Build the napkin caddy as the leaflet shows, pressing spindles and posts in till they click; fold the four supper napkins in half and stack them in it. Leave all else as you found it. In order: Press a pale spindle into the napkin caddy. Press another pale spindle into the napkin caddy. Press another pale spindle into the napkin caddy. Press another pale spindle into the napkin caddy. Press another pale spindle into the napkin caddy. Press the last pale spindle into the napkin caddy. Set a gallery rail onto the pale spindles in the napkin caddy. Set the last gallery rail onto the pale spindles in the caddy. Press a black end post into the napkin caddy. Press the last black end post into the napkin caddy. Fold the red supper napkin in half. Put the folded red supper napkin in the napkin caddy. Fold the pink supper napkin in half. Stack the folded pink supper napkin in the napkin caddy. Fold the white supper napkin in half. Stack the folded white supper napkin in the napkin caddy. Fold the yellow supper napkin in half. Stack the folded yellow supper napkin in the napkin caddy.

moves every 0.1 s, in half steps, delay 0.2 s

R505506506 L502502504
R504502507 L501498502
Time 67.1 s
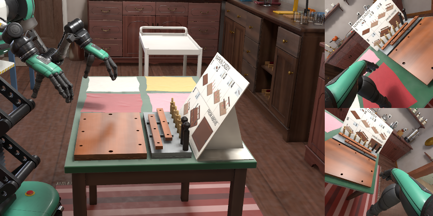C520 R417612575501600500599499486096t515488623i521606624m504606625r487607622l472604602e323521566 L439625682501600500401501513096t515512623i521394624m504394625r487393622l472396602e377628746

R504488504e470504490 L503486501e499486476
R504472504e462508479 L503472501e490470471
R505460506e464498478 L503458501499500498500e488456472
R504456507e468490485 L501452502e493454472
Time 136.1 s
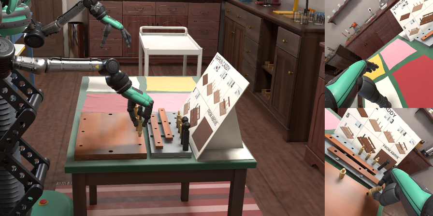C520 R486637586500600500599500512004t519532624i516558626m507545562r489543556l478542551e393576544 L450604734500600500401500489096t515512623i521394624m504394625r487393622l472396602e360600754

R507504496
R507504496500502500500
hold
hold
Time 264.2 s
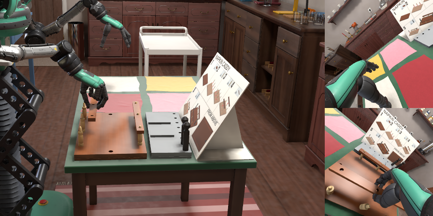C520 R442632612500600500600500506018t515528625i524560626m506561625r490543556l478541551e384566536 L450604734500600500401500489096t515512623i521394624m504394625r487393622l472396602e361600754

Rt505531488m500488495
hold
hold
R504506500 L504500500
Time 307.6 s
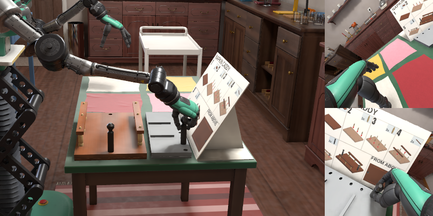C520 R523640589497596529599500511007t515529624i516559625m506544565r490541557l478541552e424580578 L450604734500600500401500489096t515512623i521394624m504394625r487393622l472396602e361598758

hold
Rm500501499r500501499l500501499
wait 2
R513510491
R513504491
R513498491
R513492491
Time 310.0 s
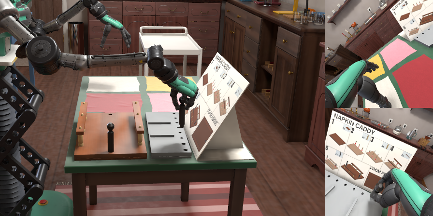C520 R520621591497596529599500511008t515529624i516559625m507545563r490543556l478542551e419581570 L450604734500600500401500489096t515512623i521394624m504394625r487393622l472396602e361598758

R448500556
R448502556
R446504557t502513496
R448502556
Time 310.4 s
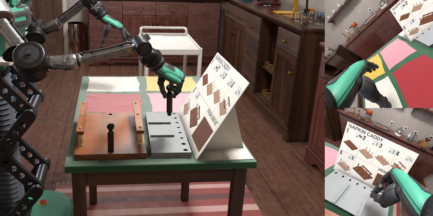C520 R507616603497596529599500511008t515529624i516559625m507545563r490543556l478542551e408585562 L450604734500600500401500489096t515512623i521394624m504394625r487393622l472396602e361598758

R448502556
R448502556
R448502556
R448502556
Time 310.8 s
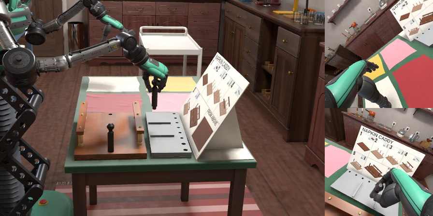C520 R495616614497596529599500511007t516530624i516559625m507545563r490543556l478542551e403588560 L450604734500600500401500489096t515512623i521394624m504394625r487393622l472396602e361598758

R445504555
R446502557
R448502556
R448504556
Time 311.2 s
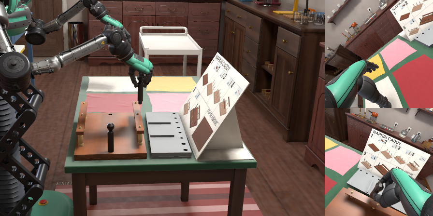C520 R483615626497596529599500511007t516530624i516559625m507545563r490543556l478542551e399591559 L450604734500600500401500489096t515512623i521394624m504394625r487393622l472396602e361598758

R446508557
R445512555
R447518554
R447522554
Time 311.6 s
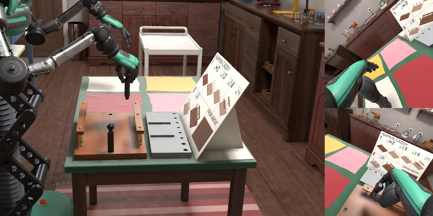C520 R470615638497596529599500511007t516530624i516559625m507545563r490543556l478542551e395595562 L450604734500600500401500489096t515512623i521394624m504394625r487393622l472396602e361598758

R450532552
R456542545
R472552530
R490556512
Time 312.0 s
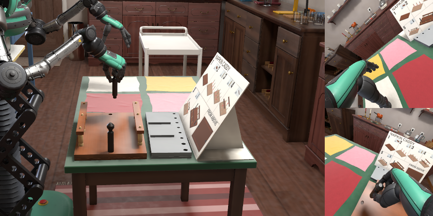C520 R457620649497596529599500511007t516530624i516559625m507545563r490543556l478542551e391599566 L450604734500600500401500489096t515512623i521394624m504394625r487393622l472396602e361598758

R499546503
R503532501
R504518500
hold
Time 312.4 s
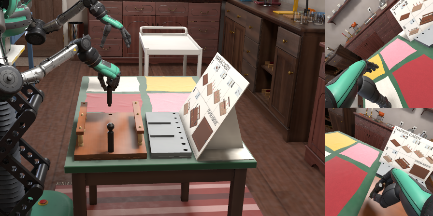C520 R453630653496595529599501511007t516530624i516559625m507545563r490543556l478542551e387602568 L450604734500600500401500489096t515512623i521394624m504394625r487393622l472396602e361598758

R503504501
hold
Rt500512497
hold
hold
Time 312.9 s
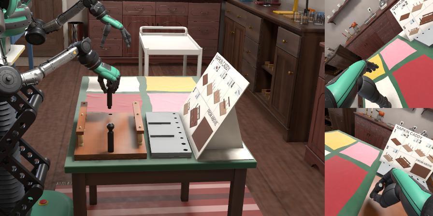C520 R453631653496595530599500511007t516530624i516559625m507545563r490543556l478542551e386602568 L450604734500600500401500489096t515512623i521394624m504394625r487393622l472396602e361598758

hold
hold
R505506502
hold
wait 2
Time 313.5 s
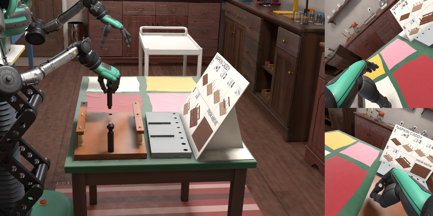C520 R453631653496595530599500511007t516530624i516559625m507545563r490543556l478542551e386602568 L450604734500600500401500489096t515512623i521394624m504394625r487393622l472396602e361598758

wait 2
R503508501
R504512500
R504512500
R504512500497500499500
R503514501
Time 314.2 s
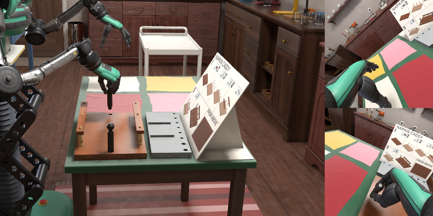C520 R453632653496595530599500511007t516530624i516559625m507545563r490543556l478542551e386602568 L450604734500600500401500489096t515512623i521394624m504394625r487393622l472396602e361598758

R504514503
R504512503
R504512500
R504514500e483492480
